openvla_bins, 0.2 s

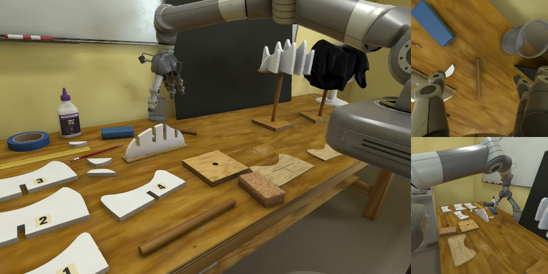R -166 -145 953, -13 89 44, 30 -38 87, 152, tips 0 -89 178, 30 121 160, 0 89 178, -30 120 161. Camera 359, 6 -93 -37

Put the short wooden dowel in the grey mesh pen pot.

129 131 129 128 128 128 248 128 135 127 128 128 128 128 120 128 128 128 128
